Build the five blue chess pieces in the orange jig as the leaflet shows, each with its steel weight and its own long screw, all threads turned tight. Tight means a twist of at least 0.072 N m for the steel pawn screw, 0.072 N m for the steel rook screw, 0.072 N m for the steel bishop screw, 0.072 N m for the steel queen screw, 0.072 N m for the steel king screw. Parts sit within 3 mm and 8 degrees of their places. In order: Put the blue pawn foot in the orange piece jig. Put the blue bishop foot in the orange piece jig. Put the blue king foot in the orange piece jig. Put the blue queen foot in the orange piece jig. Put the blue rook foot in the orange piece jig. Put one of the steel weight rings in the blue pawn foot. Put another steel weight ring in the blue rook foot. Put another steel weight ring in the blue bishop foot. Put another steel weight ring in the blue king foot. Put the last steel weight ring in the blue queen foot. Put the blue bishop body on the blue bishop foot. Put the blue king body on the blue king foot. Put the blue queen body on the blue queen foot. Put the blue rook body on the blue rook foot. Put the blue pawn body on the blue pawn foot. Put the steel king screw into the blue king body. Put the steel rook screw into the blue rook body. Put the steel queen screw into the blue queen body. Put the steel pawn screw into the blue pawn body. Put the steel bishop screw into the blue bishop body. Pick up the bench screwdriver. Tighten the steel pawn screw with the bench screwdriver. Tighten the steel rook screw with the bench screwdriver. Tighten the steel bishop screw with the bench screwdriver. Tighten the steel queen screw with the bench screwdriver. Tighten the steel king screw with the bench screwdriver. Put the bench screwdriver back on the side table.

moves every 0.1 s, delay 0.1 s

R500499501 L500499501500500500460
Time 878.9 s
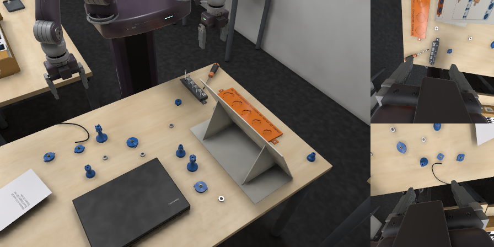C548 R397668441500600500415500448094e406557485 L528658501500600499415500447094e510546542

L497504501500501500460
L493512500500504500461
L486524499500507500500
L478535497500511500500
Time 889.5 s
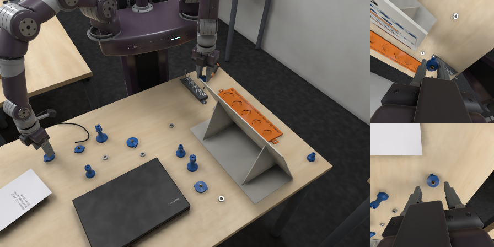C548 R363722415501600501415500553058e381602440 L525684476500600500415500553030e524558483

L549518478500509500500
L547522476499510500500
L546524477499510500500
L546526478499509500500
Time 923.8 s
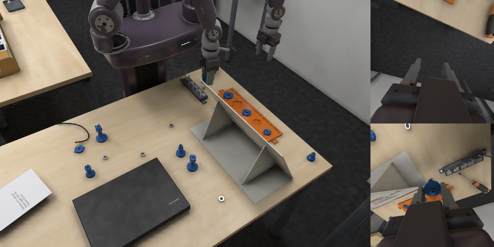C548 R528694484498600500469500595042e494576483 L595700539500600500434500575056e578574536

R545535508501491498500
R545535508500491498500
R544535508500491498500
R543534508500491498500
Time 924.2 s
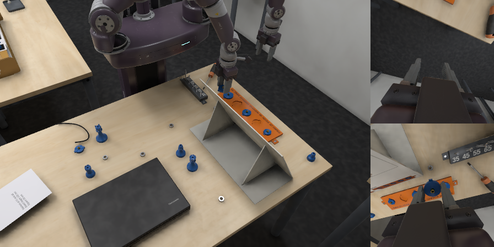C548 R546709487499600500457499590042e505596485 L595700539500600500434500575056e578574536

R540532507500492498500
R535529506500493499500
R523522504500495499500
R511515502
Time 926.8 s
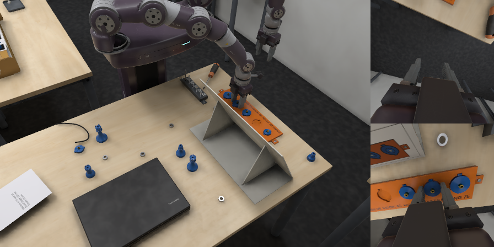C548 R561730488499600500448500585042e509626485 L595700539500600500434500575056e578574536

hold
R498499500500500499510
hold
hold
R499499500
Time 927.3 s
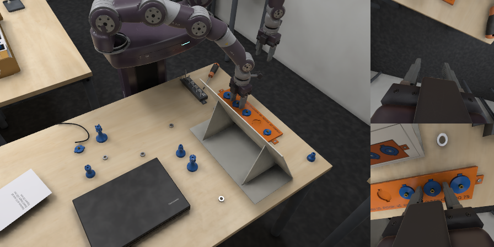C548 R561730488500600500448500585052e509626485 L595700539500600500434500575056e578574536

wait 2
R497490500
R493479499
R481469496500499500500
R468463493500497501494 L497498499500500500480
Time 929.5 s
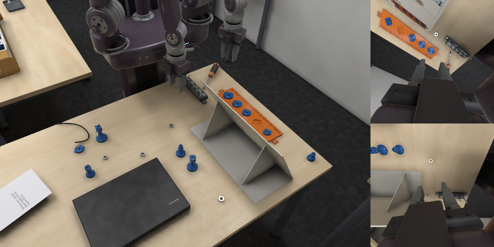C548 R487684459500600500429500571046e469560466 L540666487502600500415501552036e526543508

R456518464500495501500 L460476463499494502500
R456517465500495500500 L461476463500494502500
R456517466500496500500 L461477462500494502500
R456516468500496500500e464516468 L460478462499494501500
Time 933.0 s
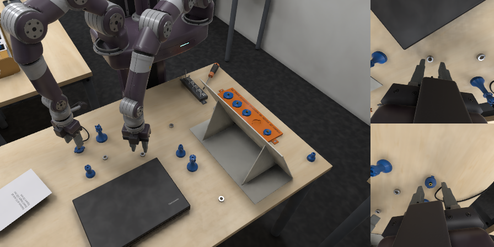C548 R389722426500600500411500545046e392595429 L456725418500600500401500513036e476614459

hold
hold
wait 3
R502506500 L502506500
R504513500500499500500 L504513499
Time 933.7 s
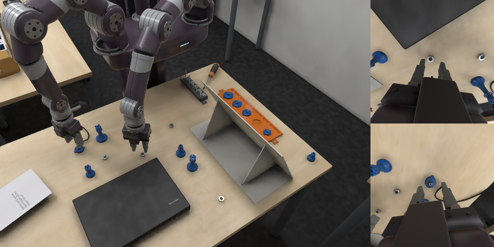C548 R389723426500600500411500545046e392596428 L456725418500600500401500513036e476615459

R504517500500498500500 L504517499
R502517499 L502517499
R502515500 L501515500
R501511501 L500511501
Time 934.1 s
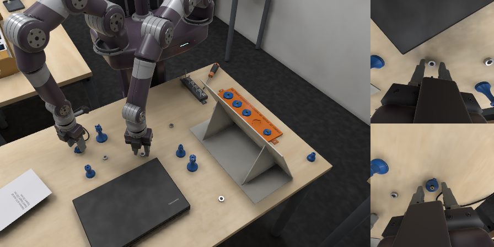C548 R390730425500600501410500544046e392603426 L457732418500600501401500513036e477622459

R500506502 L500506502
hold
hold
R500499500
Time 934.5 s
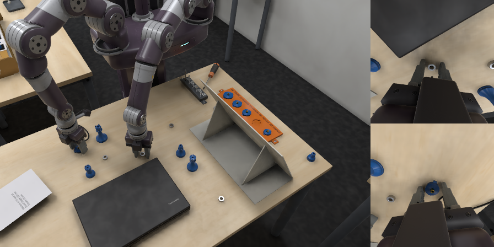C548 R390733425500600500410500544046e391605426 L457734418500600500401500513036e477624459

hold
hold
R501499500500500500460 L501500501
R501499500500500500460
R500499501500500500465 L500499501
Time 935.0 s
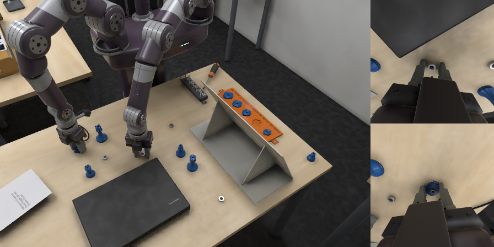C548 R390733425500600500410500544035e392605426 L457734418500600500401500513036e477624459

hold
L500499501500500500464
hold
hold
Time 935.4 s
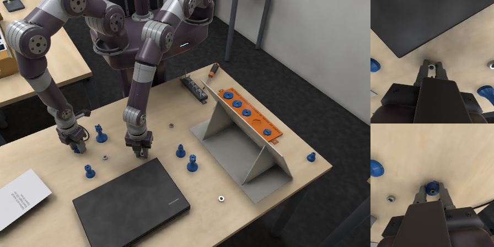C548 R390733425500600500410500544034e391605426 L457734418500600500401500513019e477624459

hold
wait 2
R500490501 L501490502
R500479501 L501478502
R501464501 L501465501
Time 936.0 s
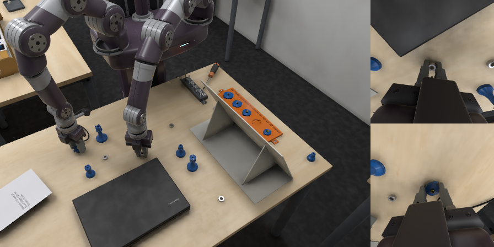C548 R390729425500600500410500544034e392601427 L457730418500600500401500513019e477619459

R501454501 L501459501
R501451501500500500500e505454507 L501466502
R500456501 L500478502
R500468501 L500489500
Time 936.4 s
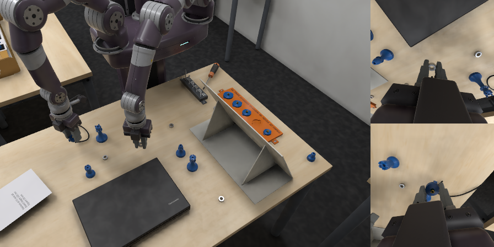C548 R390709425500600500410500544034e395582430 L457717418500600500401500513019e477606459

R500481501
R501490501 L500498500
hold
hold
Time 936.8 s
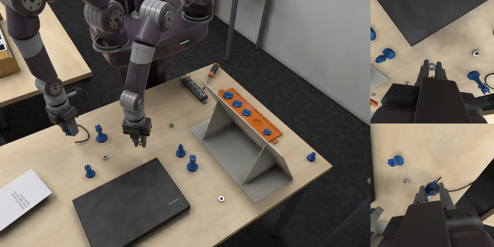C548 R390705425500600500410500544034e396578432 L457716418500600500401500513019e477606460

hold
B498501495
B494502480
B488504462
B484506449
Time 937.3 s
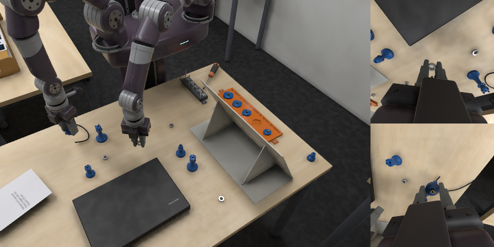C548 R387705429500600500412500547034e391578439 L453716419500600501401499517019e473606461

B483506446
B485505453
B490503469
hold
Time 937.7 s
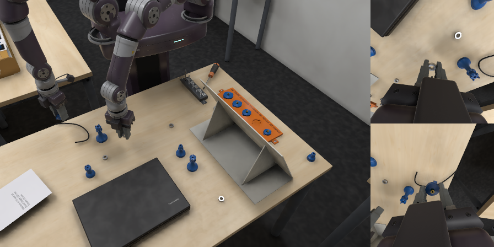C548 R374704449500600500419500559034e380578455 L438716430500600500405500530019e465606467

hold
hold
hold
hold
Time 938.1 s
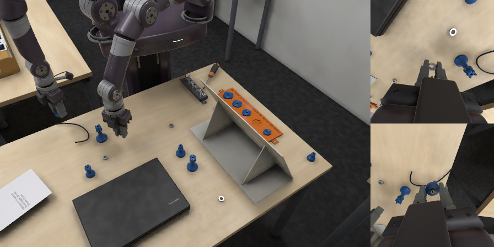C548 R373705449500600500420500560034e380578455 L437716429500600500405500531019e465606467

hold
hold
hold
B499500499
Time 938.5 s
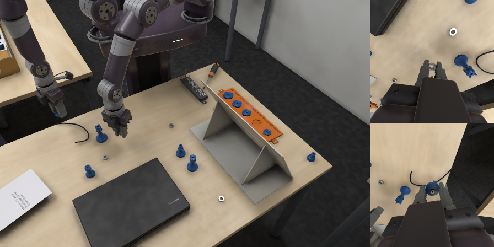C548 R373705450500600500420500560034e380578455 L437716430500600500405500531019e465606467

B495501495
B485502487
B474503477
B463505468
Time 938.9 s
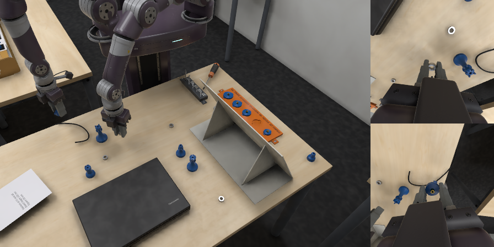C548 R371705455500600501422499562034e376578464 L434717433500600501406499534019e461606473

B454506460
B446508453
B439509447
B435510443
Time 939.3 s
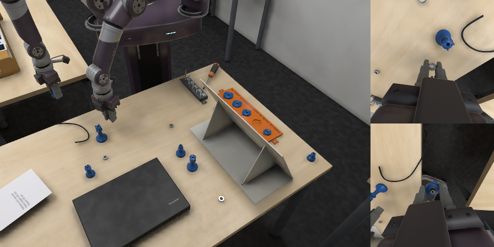C548 R358705487500600500430500571034e365578497 L419716458500600500411500545019e450606495

B431510439
B432511439
B431511439
B434510443
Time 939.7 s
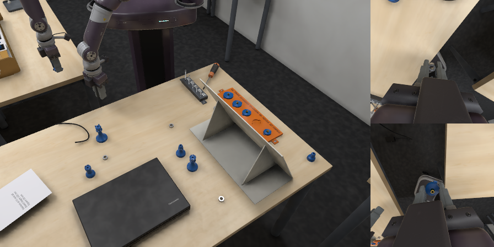C548 R348705535500600500443500582034e356578543 L402716495500600500420500560019e440606526

B439509447
B446508452
B453507459
B461505466
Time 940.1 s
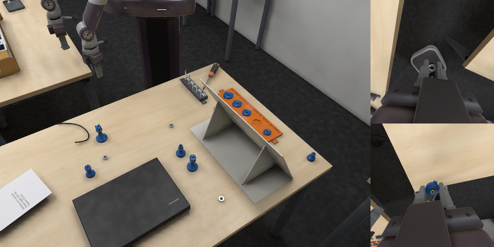C548 R346704577500600500456500590034e355578582 L394716530500600500430500571019e435606552

B473504476
B484502485
hold
hold
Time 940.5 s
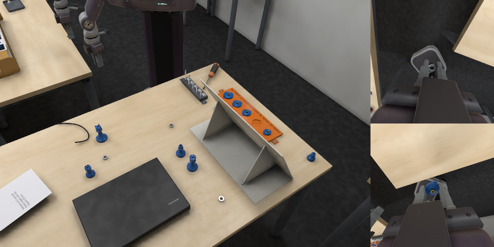C548 R348704594500600500462500592034e356578594 L392716544500600500434500576019e435606561

hold
hold
hold
hold
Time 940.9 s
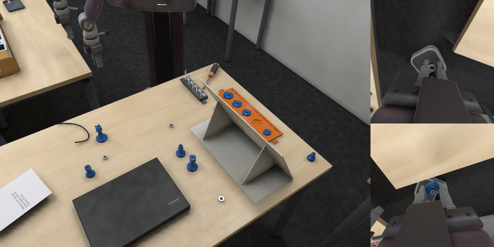C548 R347705593500600500462500592034e356578594 L392716543500600500434500575019e435606561

hold
hold
hold
hold
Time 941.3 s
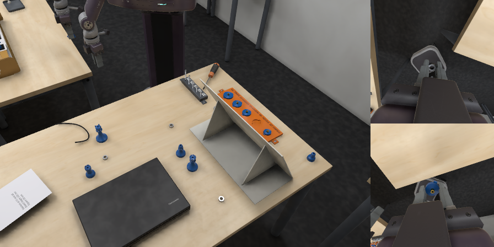C548 R347705593500600500462500592034e356578594 L392716543500600500434500575019e435606561

B496501500
B486503500
B471506501
B457509501
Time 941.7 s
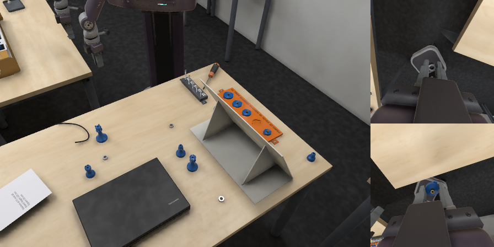C548 R348705596500600501462500592034e358578600 L393717546500600501434499575019e437606567

B447511501
B442512502
B445511502
B452510501
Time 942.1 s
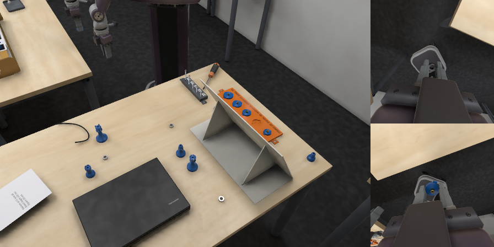C548 R357704618500600500461500592034e367578621 L402716568500600500434500575019e446606588

B464507501
B478504501
hold
hold
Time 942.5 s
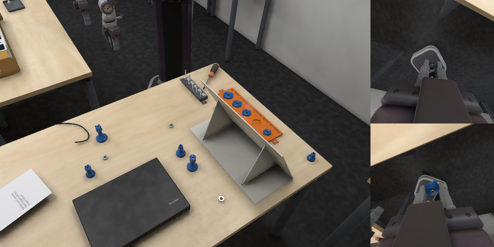C548 R362704630500600500461500592034e370578630 L407716580500600500434500575019e449606598

hold
hold
hold
hold
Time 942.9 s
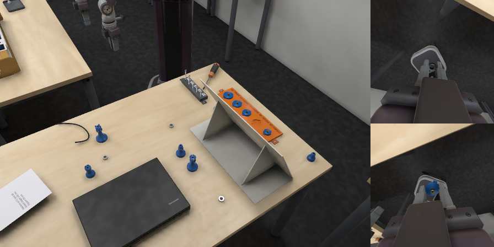C548 R362705629500600500461500592034e370578630 L407716579500600500434500575019e449606598

hold
hold
hold
hold
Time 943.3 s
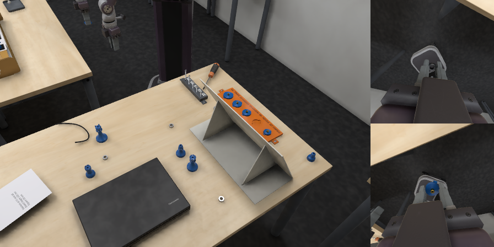C548 R362705629500600500461500592034e370578630 L407716579500600500434500575019e449606598

hold
hold
B499503500
B499510500
B498517500
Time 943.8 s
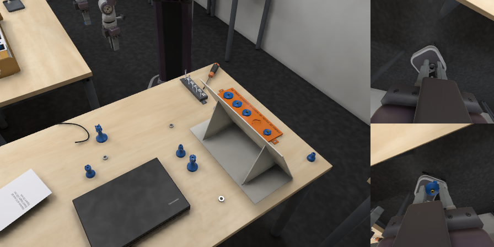C548 R362705629500600500461500592034e372578630 L407716580500600500434500575019e451606598

B497524500
B495531501
B495538501
B494544501
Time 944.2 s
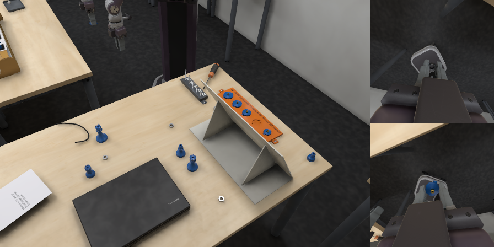C548 R373705628500600500461500592034e385578630 L419716579500600500434500575019e464606597

B493549500
B492555500
B492560501
B492564501
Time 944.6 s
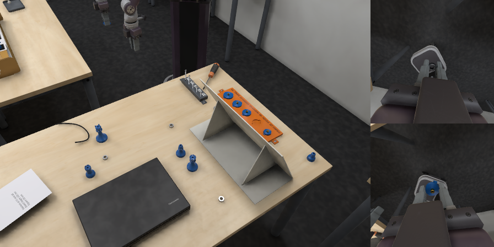C548 R395705628500600500461500592034e407578629 L440716579500600500434500575019e486606597

B491567501
B490570501
B490572501
B490574501
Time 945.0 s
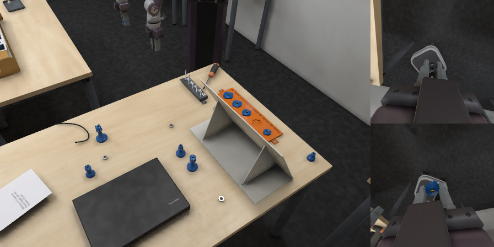C548 R424705627500600500461500592034e436578628 L469716578500600500433500574019e516606596

B490575501
B490575501
B490575501
B490572501
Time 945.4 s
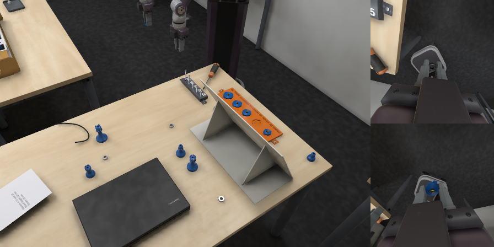C548 R455705626500600500460500592034e468578627 L501716577500600500433500574019e547606596

B490571501
B490569501
B491564501
B492561501
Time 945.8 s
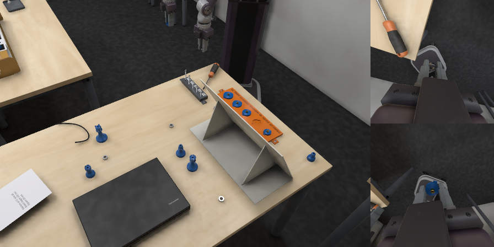C548 R485704625500600500460500592034e497578627 L531716576500600500433500574019e576606595

B492557501
B493552501
B494545501
B495539500
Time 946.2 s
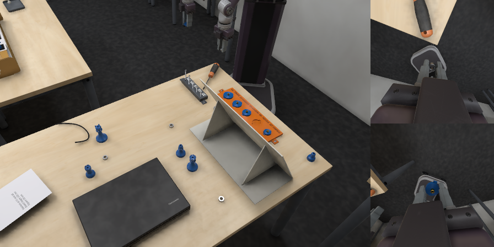C548 R509704625500600500460500592034e519578626 L555716576500600500433500574019e599606595

B495534500
B496527500
B497520500
B498513500
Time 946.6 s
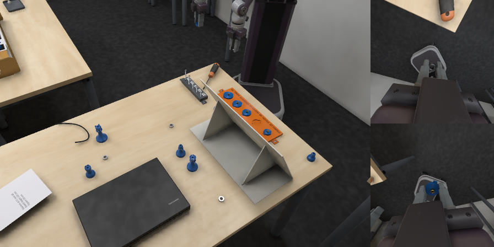C548 R522705625500600500460500592034e531578626 L568716576500600500433500574019e611606595

hold
hold
hold
hold
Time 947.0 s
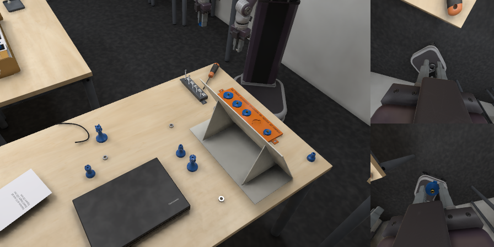C548 R524705625500600500460500592034e533578626 L570716576500600500433500574019e612606595

hold
hold
hold
hold
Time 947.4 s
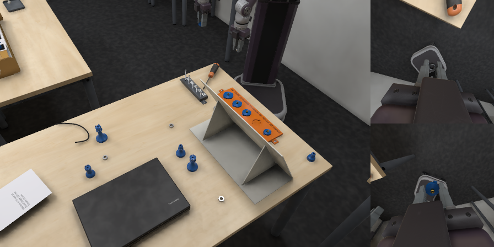C548 R524704624500600500460500592034e533578626 L570716576500600500433500574019e612606595

B500501500
B505501500
B514500500
B525499500
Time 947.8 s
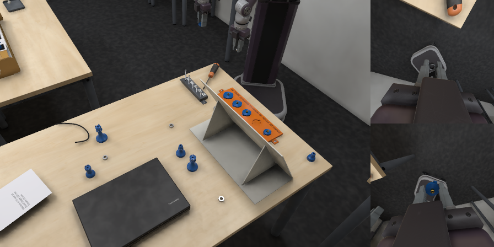C548 R524704624500600500460500592034e533578623 L570716575500600500433500574019e612606592

B534499500
B543499500
B551499500
B559499500
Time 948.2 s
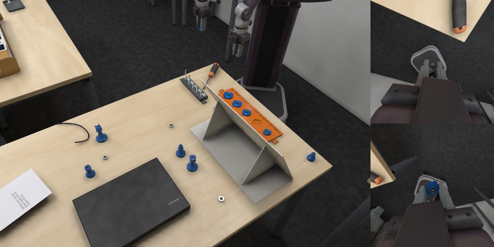C548 R521705608500600500460500592034e530578607 L567716560500600500433500574019e609606575

B564499500
B567499500
B570499500
B571499500
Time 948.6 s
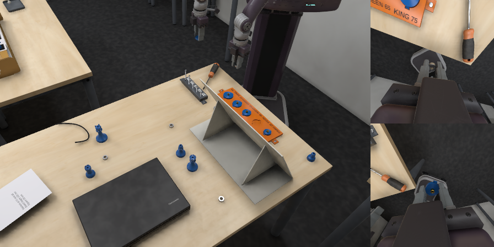C548 R517705582500600500460500592034e525578579 L563716533500600500433500574019e605606548

B570499500
B567498500
B564498500
B557499500
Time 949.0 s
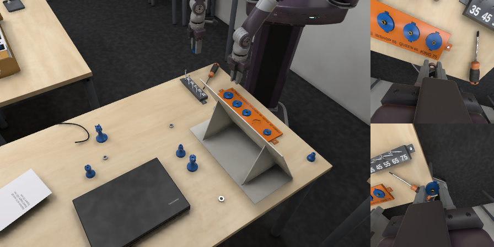C548 R512705553500600500460500592034e520578551 L558716504500600500433500574019e600606520

B550500500
B543499500
B534499500
B524500500
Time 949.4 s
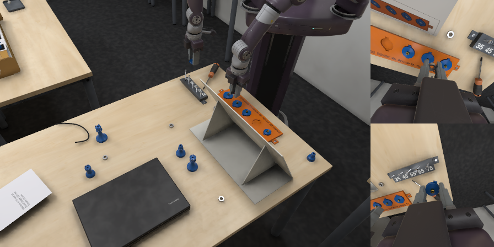C548 R509705533500600500460500592034e517578533 L555716484500600501433500574019e597606502

B513500500
hold
hold
hold
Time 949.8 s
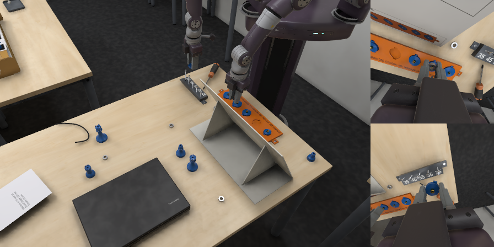C548 R508705528500600500460500592034e517578530 L554716479500600500433500574019e596606499

hold
hold
hold
L501499501
